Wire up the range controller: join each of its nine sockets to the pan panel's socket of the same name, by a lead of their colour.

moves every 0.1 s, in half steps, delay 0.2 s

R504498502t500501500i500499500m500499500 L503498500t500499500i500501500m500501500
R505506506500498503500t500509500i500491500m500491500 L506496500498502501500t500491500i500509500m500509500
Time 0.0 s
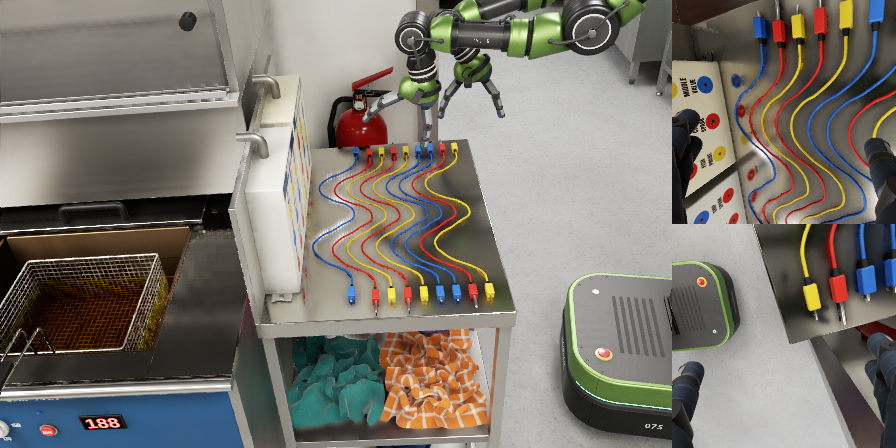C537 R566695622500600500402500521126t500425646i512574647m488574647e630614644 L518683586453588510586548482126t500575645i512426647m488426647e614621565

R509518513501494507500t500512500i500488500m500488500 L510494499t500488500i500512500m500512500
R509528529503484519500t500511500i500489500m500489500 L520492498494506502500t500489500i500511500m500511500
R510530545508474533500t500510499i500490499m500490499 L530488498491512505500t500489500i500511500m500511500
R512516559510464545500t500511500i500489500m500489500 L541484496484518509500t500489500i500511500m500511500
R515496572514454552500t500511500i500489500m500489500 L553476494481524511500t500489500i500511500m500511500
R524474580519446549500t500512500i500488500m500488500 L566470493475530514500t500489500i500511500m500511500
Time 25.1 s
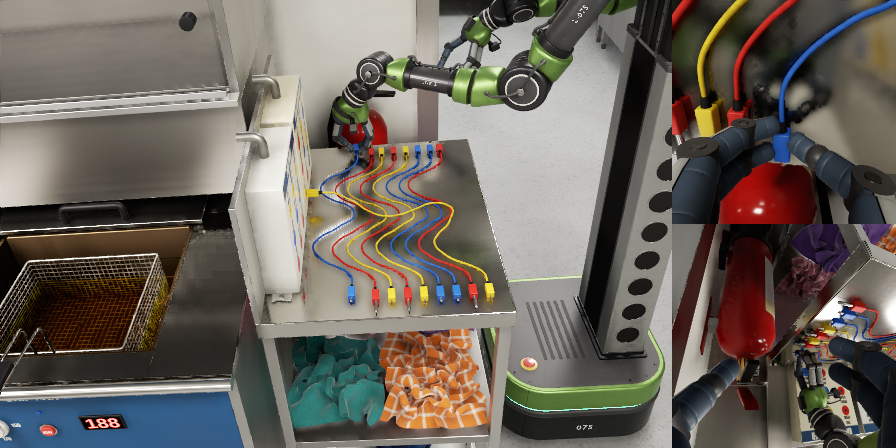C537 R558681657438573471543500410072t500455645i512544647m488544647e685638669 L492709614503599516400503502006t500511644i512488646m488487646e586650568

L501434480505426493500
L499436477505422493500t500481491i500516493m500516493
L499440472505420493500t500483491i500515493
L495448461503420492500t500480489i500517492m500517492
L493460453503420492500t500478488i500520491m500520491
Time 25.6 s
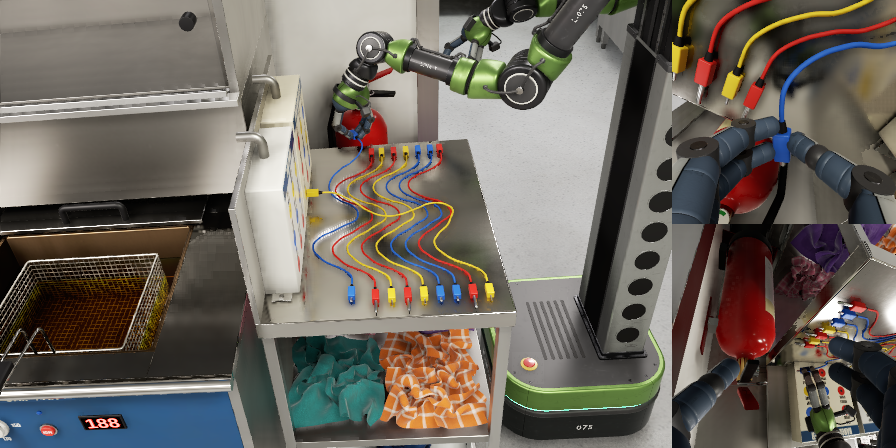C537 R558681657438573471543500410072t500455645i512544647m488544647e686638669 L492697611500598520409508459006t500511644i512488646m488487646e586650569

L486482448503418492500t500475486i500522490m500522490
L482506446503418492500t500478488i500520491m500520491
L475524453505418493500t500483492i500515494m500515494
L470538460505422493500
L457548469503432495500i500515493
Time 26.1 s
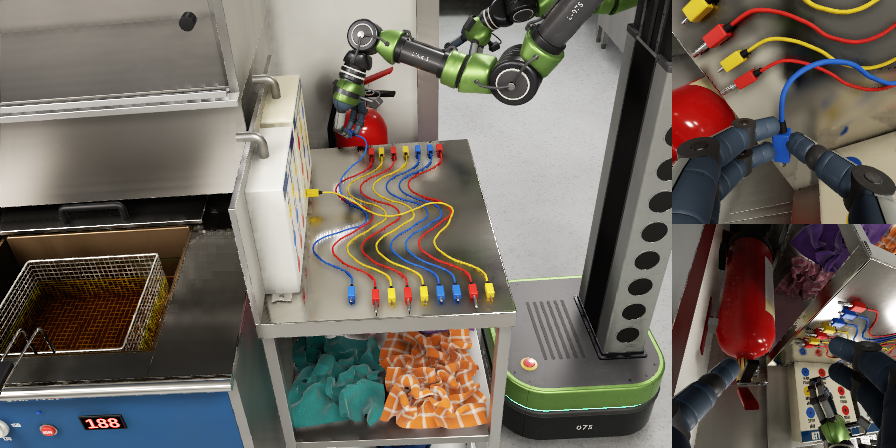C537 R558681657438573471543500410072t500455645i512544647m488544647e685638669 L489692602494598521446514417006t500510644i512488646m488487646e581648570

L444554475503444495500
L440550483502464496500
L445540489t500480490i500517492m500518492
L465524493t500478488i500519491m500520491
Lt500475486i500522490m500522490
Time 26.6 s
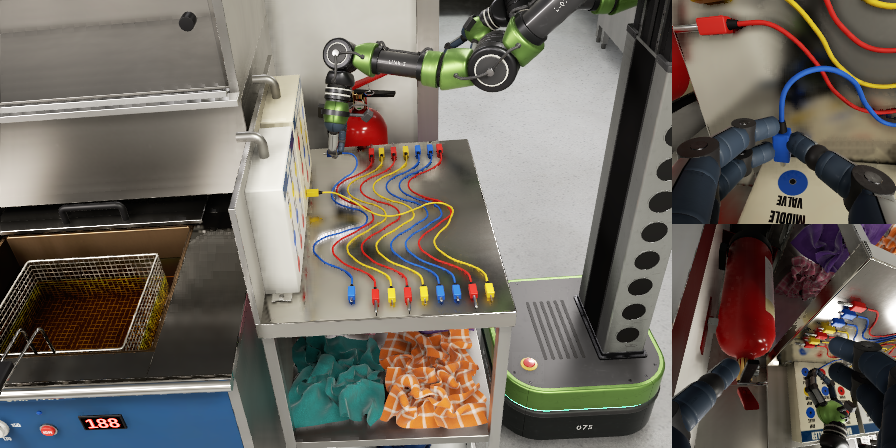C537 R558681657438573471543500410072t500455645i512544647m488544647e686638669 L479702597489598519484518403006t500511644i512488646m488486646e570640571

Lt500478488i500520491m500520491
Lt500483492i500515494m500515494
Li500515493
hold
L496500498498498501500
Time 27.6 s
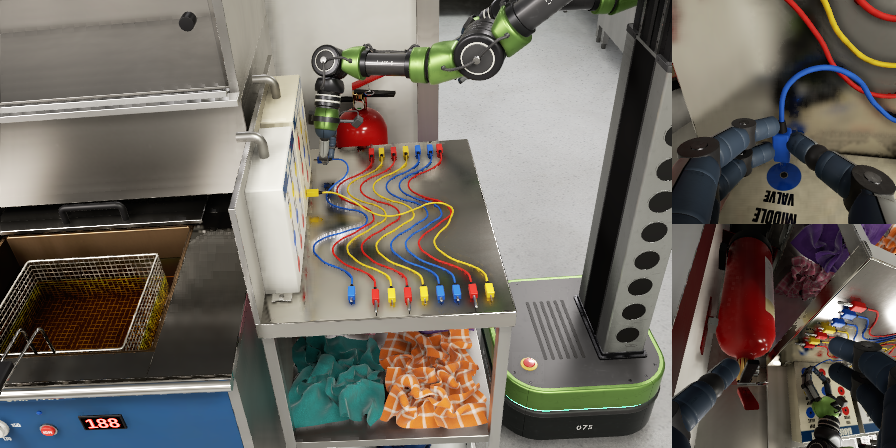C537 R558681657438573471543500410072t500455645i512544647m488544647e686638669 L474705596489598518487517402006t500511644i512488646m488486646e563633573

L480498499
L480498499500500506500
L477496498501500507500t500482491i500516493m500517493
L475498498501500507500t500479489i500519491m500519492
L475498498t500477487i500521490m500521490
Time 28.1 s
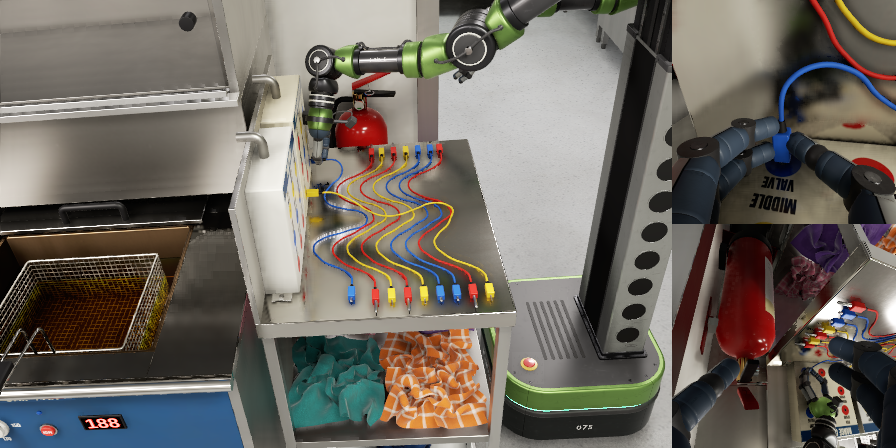C537 R558681657438573471543500410072t500455645i512544647m488544647e686638669 L470705596487598518487516402006t500511644i512488646m488486646e559629574

L479498497500500506500t500476486i500522489m500522490
L485498498500500503500
L494498500502498499500
L499498498502498496500
hold
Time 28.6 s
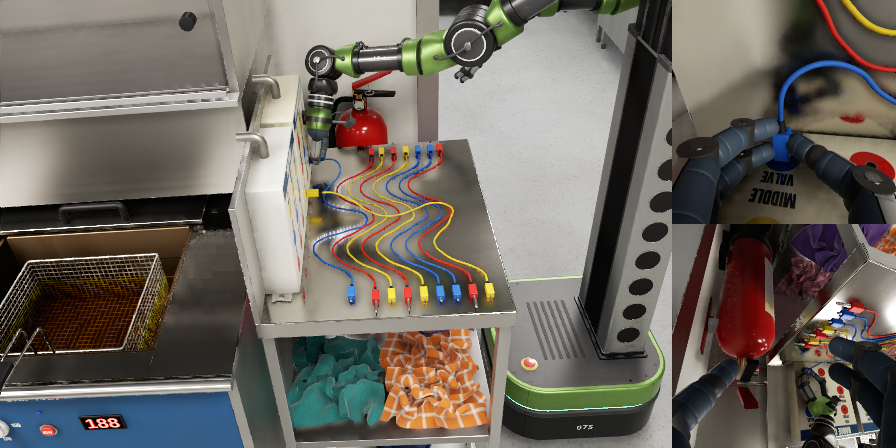C537 R559681657438573471543500410072t500455645i512544647m488544647e686638669 L469705596486597518487516402006t500510643i512488646m488486646e557627575

L499498498
hold
hold
L502498499
L504498499
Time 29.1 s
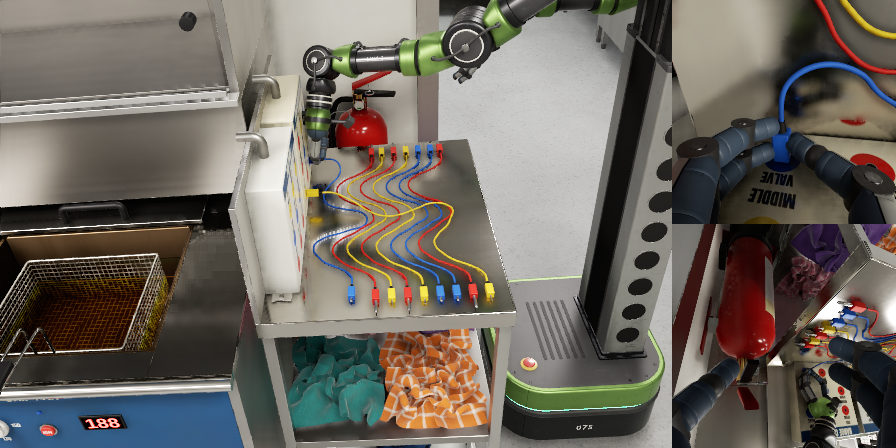C537 R558681657438573471543500410072t500455645i512544647m488544647e685638669 L469705596488598518488517402006t500510643i512488646m488486646e557627574

L506498500
hold
Lt500481490i500517492m500518492
Lt500484492i500515493m500516493
Lt500482491i500516493m500517493
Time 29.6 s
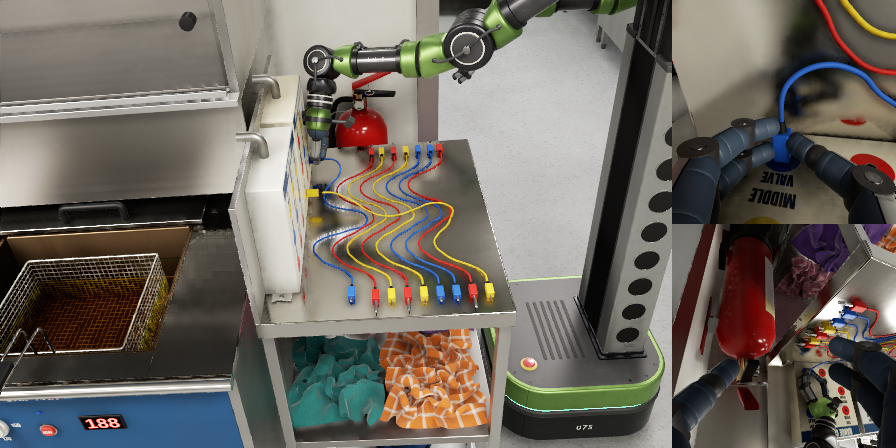C537 R558681657438573471543500410072t500455645i512544647m488544647e686638669 L469704596487597518488517402006t500510643i512488646m488486646e558628574

Lt500479489i500518491m500519491
Lt500477487i500520490m500521490
Lt500476486i500521489m500522489
Li500521490
hold
Lt500479488i500519491m500520491
Lt500490496i500509496m500511496
Lt500503501i500498500m500500499
L506500498t500508502i500494500m500496500
Lt500508502i500494501m500496500
Lt500507502i500495501
L504490499t500503500i500498500
L507476499t500500499
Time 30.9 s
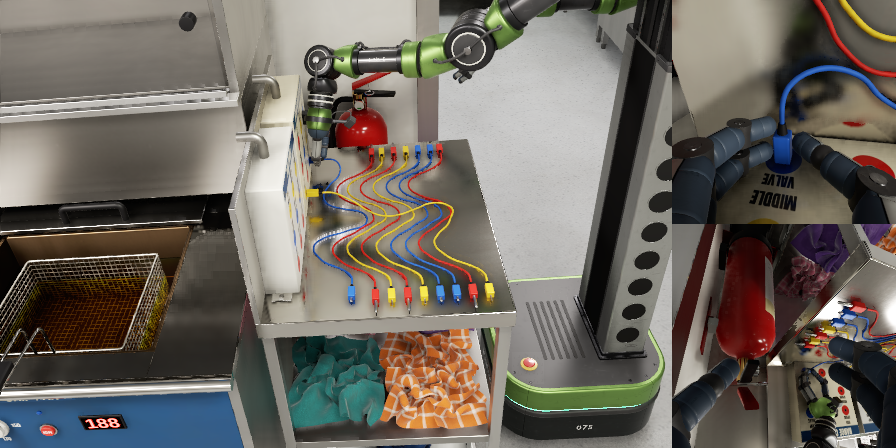C537 R558681657438573471543500410072t500455645i512544647m488544647e686638669 L470705596487597518488517402016t500517645i512484646m488483646e558629574

L517458501498508501500t500499500
L532446504498524501500
L545444509497542503500
L554452514495560504500
L560464520494572505500
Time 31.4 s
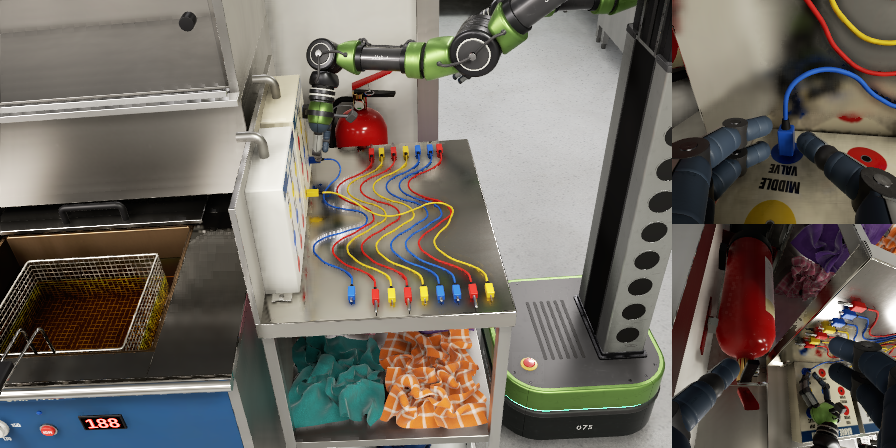C537 R558681657438573471543500410072t500455645i512544647m488544647e686638669 L472699596488598519481516403020t500519646i512482646m488482647e565635573

L562474523495578507500
L562482525495580507500
L562486528495582507500
L563492533495582507500
L562496534495582507500
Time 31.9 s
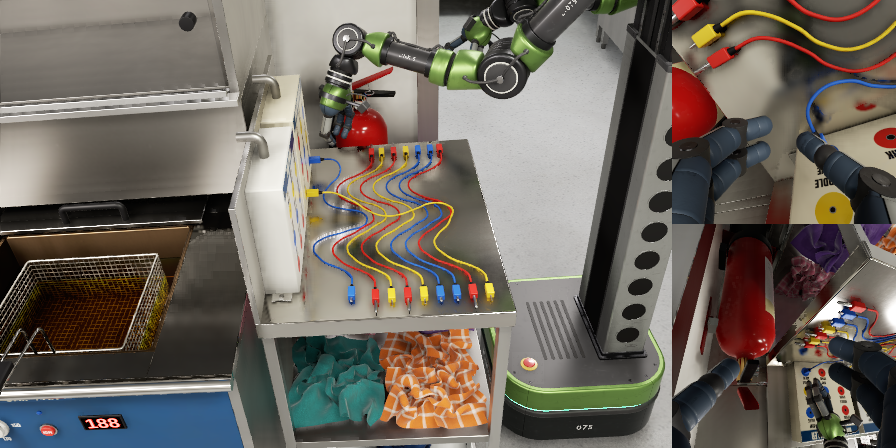C537 R558681657438573471543500410072t500455645i512544647m488544647e686638669 L483692600493598520441512420020t500519646i512482646m488482647e576645570

L562502534495580507500
L560508535497580505500
L556516531497578505500
L548524527497574505500
L538532522497560505500
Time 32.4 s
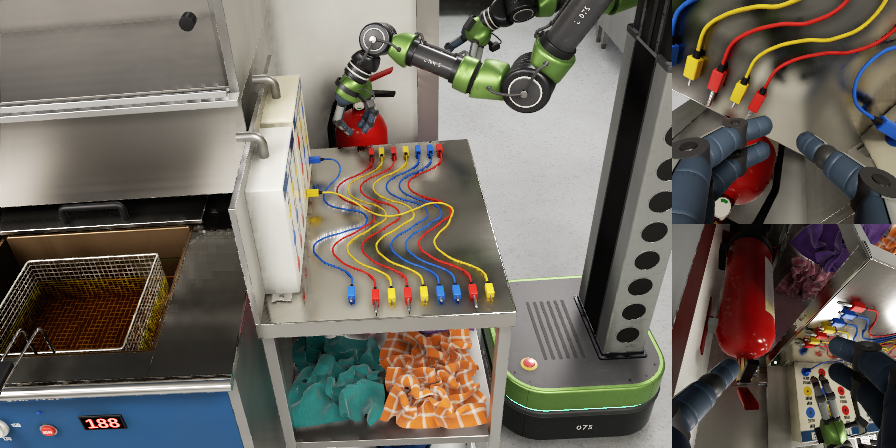C537 R558681657438573471543500410072t500455645i512544647m488544647e686638669 L496692608501598518405506470020t500519646i512482646m488482647e590653566

L527540516497538503500
L518536508
hold
L506510500501502502500
hold
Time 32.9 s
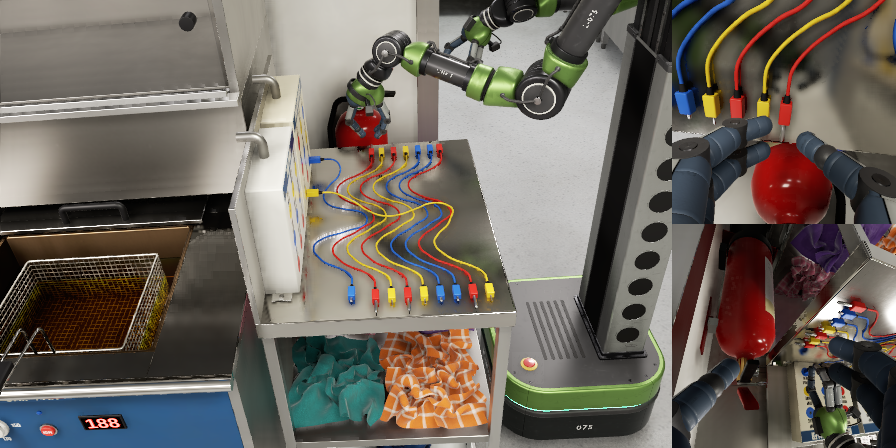C537 R558681657438573471543500410072t500455645i512544647m488544647e685638669 L502699611504599515400504501020t500519646i512482646m488482647e594655565

L502500499
L502498499500500500500
L502502499
L499522498
L497544500
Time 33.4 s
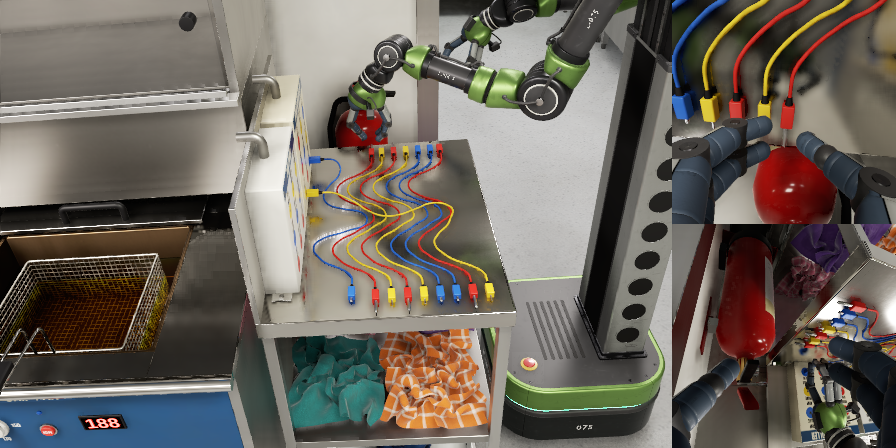C537 R558681657438573471543500410072t500455645i512544647m488544647e685638669 L503700612504599515400504502020t500519646i512482646m488482647e595655565

L497556500
L500556500
L500546500
L503534500
L503520500
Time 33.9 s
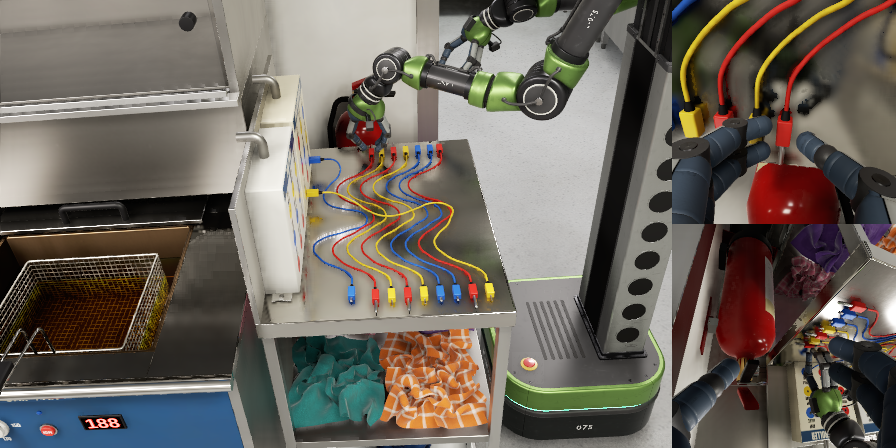C537 R558681657438573471543500410072t500455645i512544647m488544647e686638669 L502709612504599515400504502020t500519646i512482646m488482647e595655565

L504514499i500498502
hold
hold
Lm500499501
hold
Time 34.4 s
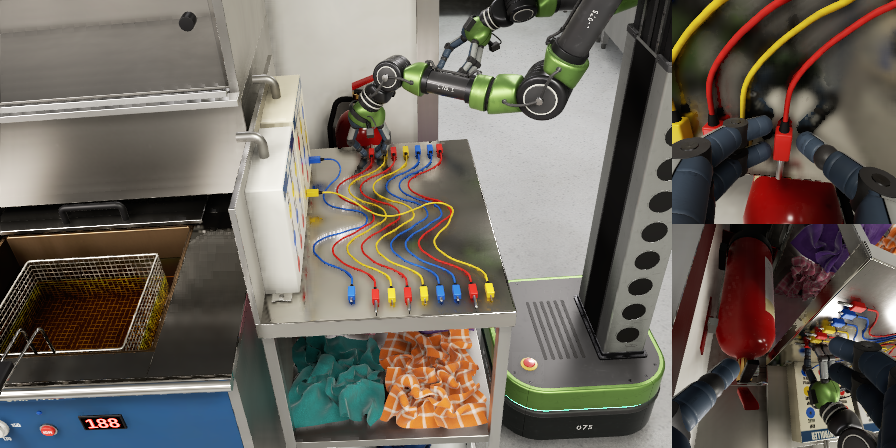C537 R558681657438573471543500410072t500455645i512544647m488544647e685638669 L502712612504599515400504502019t500519646i512482647m488483646e595655565

hold
Lt500494500i500506500m500505500
Lm500506500
Lt500494500m500506500
Lt500495498i500504498m500504498
Lt500485492i500512495m500512494
Lt500477487i500517492m500518491
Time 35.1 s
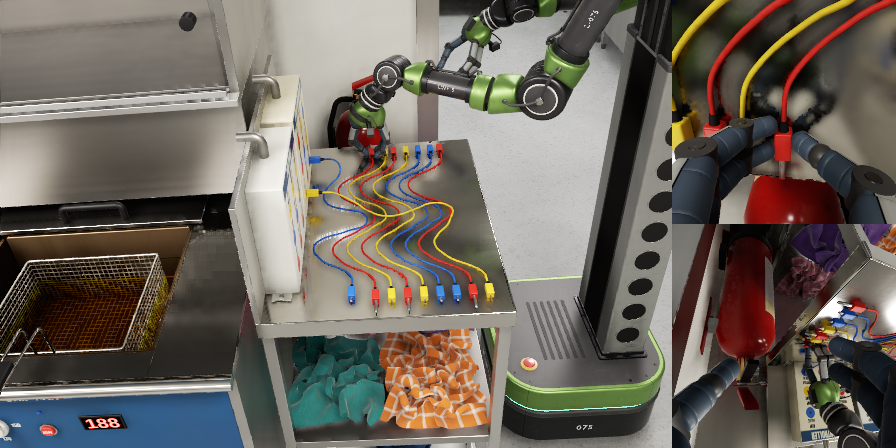C537 R558681657438573471543500410072t500455645i512544647m488544647e686638669 L502712612504599515400504502011t500514646i512486647m488486647e595655565

Lt500482490i500514494m500515493
L502498499t500482492i500515494m500516494
L502484496t500483492
L501460492
L500434484502488499500
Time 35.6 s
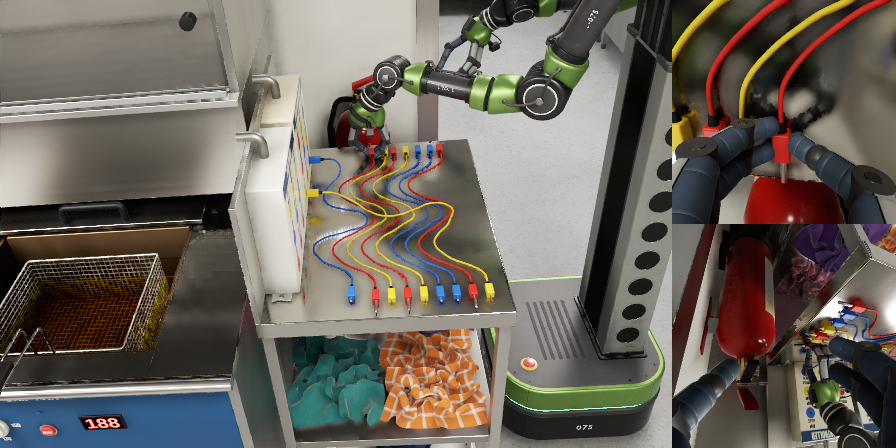C537 R558681657438573471543500410072t500455645i512544647m488544647e685638669 L502712612504599515400504502006t500511644i512488646m488487646e595655565

L502416477503464497500
L501406470503442495500
L498404464505428493500
L493408458505422493500t500480489i500517492m500519491
L488414450505420493500t500477487i500519491m500521490
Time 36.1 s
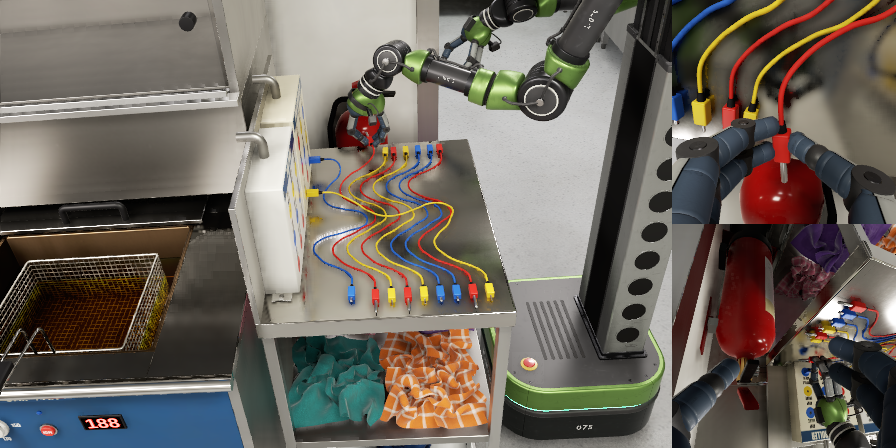C537 R558681657438573471543500410072t500455645i512544647m488544647e685638669 L502699608502598517402506483006t500511644i512488646m488487647e595655564

L483426438505418493500t500475486i500521490m500523489
L478444426505418493500
L473468417505418493500
L469498416505420490500
L467524420505420490500t500480490i500517493m500519492
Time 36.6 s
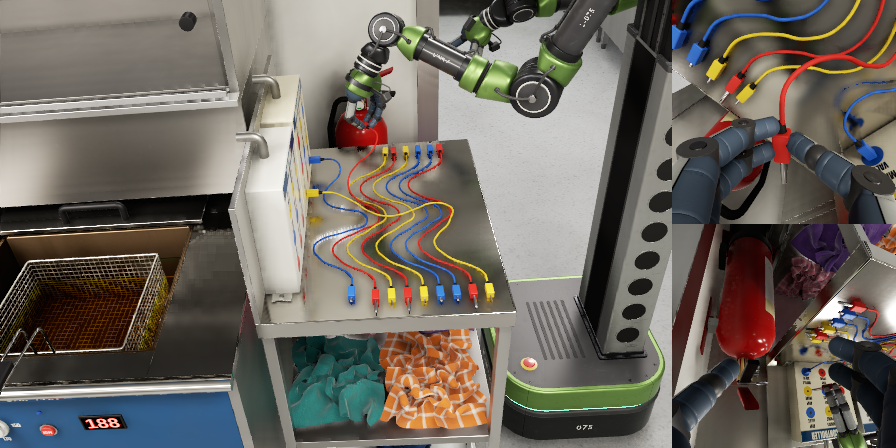C537 R558681657438573471543500410072t500455645i512544647m488544647e686638669 L498684597496598521426511433006t500510644i512488646m488487647e589652565

L464546428503420492500t500483492i500515494m500516493
L456568438503426495500
L443588447502440496500
L435592459502458496500
L437582473t500480490i500517492m500519492
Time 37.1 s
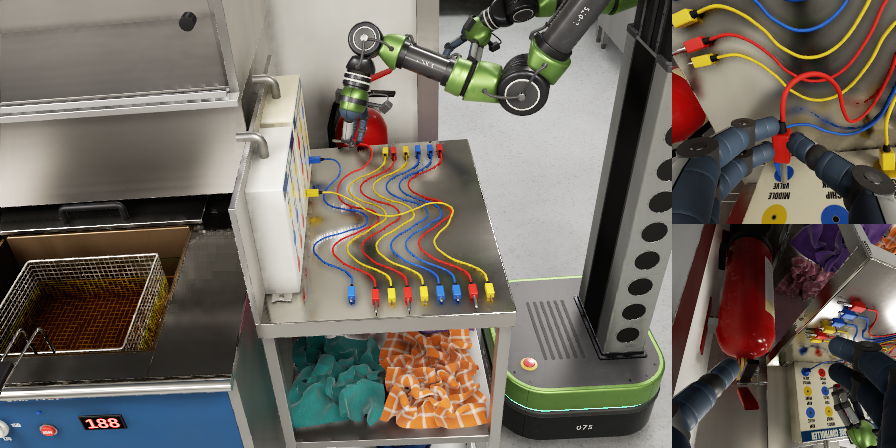C537 R558681656438573471543500410072t500455645i512544647m488544647e686638669 L490691582490597521472517405006t500511644i512488646m488487647e581649563

L450558485500490500500t500478488i500519491m500521490
L472532492t500475486i500521490m500523489
L489512496
Lt500478488i500519491m500521490
Lt500483492i500515494m500516493
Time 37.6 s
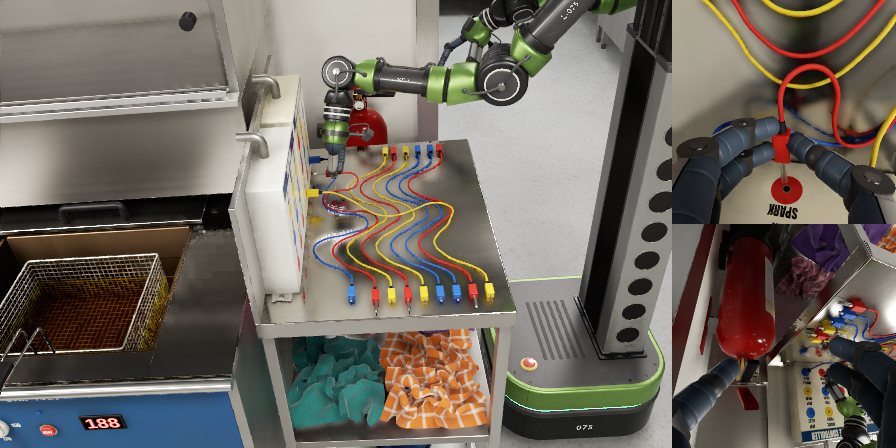C537 R558681657438573471543500410072t500455645i512544647m488544647e686638669 L480704578489597519486518403006t500510644i512488646m488487647e572643563

hold
hold
L497498500
L496498501498502501500
L490498501
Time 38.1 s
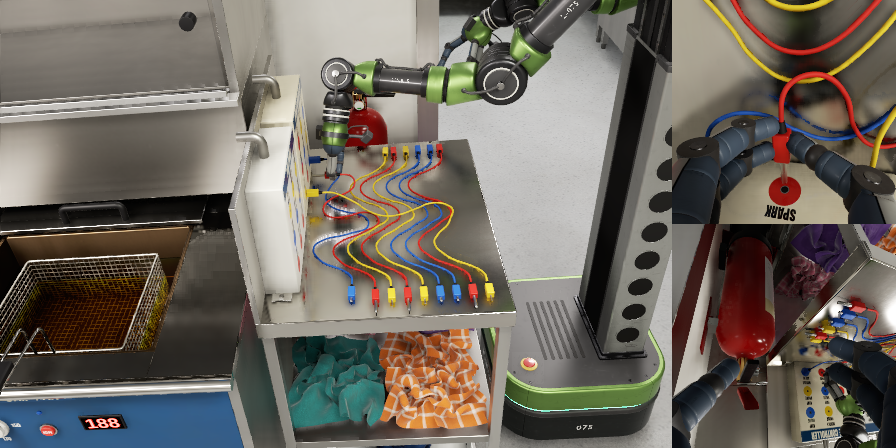C537 R558681656438573471543500410072t500455645i512544647m488544647e686638669 L479705578489597519486518403006t500510644i512488646m488486647e572643563

L486498499
L482498497
L479500497
L476498500500500503500
L476498500
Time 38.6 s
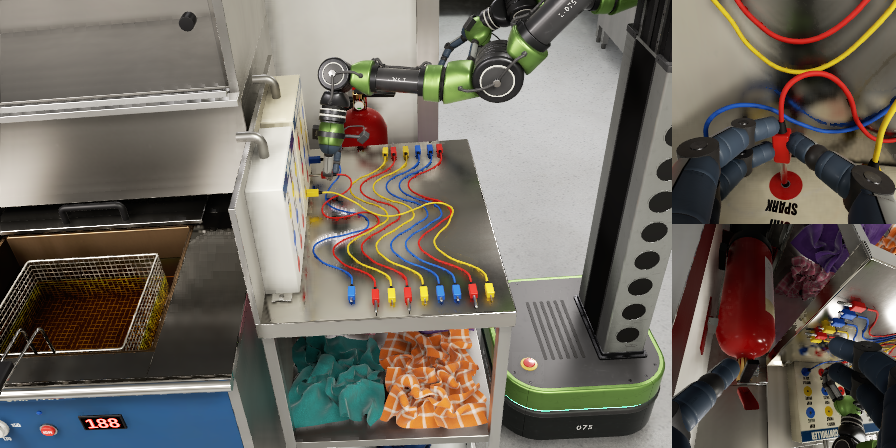C537 R558681657438573471543500410072t500455645i512544647m488544647e686638669 L477705578488598519485517403006t500510644i512488646m488486647e570642564

L476498500501500504500
L476496500
L473498500500500506500t500480490i500517492m500519492
L470498499t500478488i500519491m500521491
L466498501500500506500t500475486i500522489m500523489
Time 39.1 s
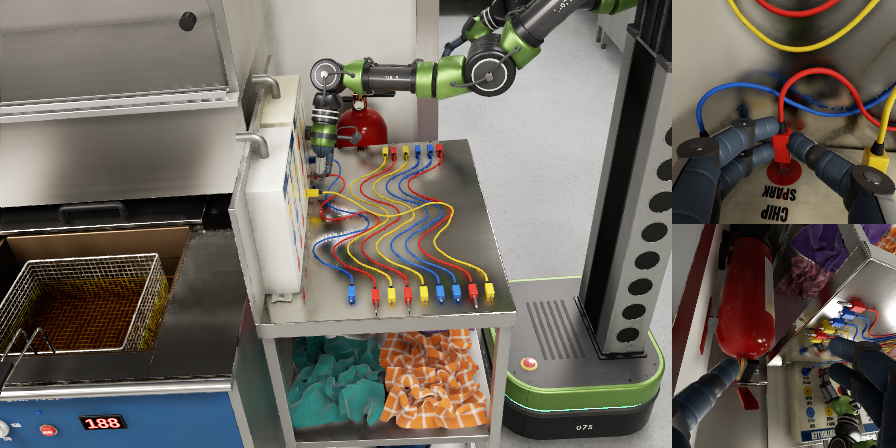C537 R558681656438573471543500410072t500455645i512544647m488544647e686638669 L472705578487597519485517403006t500510644i512488646m488487647e565638564

L463498500t500476486
L470500499501500504500
hold
L490498501501500502500
L497498500500500497500
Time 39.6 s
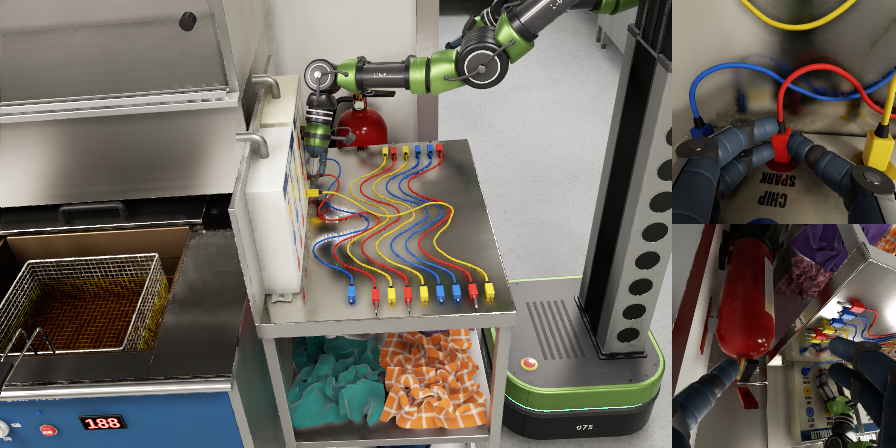C537 R559681656438573471543500410072t500455645i512544647m488544647e686638669 L469705578486597519484517403006t500510643i512487646m488486647e562634565

L498498501
hold
L498498501
hold
hold
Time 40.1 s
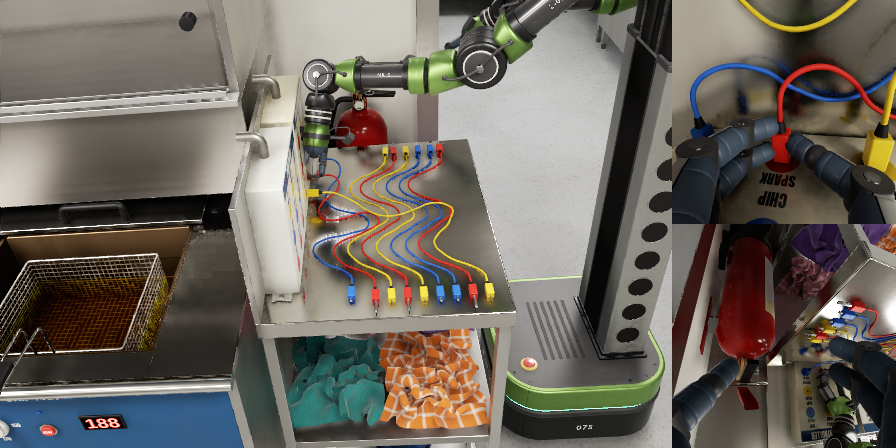C537 R558681656438573471543500410072t500455645i512544647m488544647e685638669 L469705578488598519485517403006t500510643i512488646m488486647e561634565

hold
L501498502
L504498502
hold
hold
